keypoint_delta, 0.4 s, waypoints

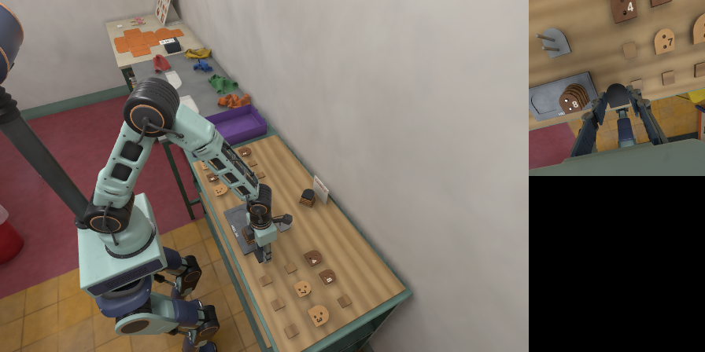R -33 887 478, 0 100 -1, 44 -1 -90, 44. Base. Camera 995, -2 73 68, 100 3 0

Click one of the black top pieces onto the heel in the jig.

R475493582501499496497499505
